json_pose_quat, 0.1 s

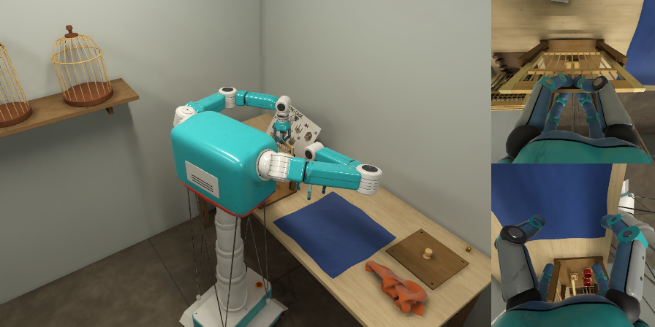R 287 -269 235, 1 -1 -100, -43 90 -1, 100, tips 0 -57 123, 56 0 123, 0 56 123, -56 0 123. L 477 43 283, -1 -1 -100, 49 -87 1, 7, tips 0 9 123, 10 0 122, 0 -11 122, -11 0 123. Base. Camera -884 -936 1353, 60 55 -59, 66 -75 -2
{"right": {"position": [0.287, -0.269, 0.235], "rotation": [0.004, -0.218, 0.976, -0.005], "gripper": 0.100, "thumb": [0.000, -0.057, 0.123], "index": [0.056, 0.000, 0.123], "middle": [0.000, 0.056, 0.123], "ring": [-0.056, 0.000, 0.123]}, "left": {"position": [0.477, 0.043, 0.283], "rotation": [0.005, 0.967, 0.254, -0.005], "gripper": 0.007, "thumb": [0.000, 0.009, 0.123], "index": [0.010, 0.000, 0.122], "middle": [0.000, -0.011, 0.122], "ring": [-0.011, 0.000, 0.123]}, "base": [0.000, 0.000, 0.000]}

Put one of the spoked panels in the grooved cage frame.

{"right": {"index": [0.057, 0.000, 0.123], "middle": [0.000, 0.057, 0.123]}, "left": {"position": [0.477, 0.043, 0.277], "gripper": 0.000, "thumb": [-0.002, -0.005, 0.115], "index": [-0.007, -0.001, 0.112], "middle": [-0.005, 0.010, 0.107], "ring": [0.011, -0.001, 0.109]}}
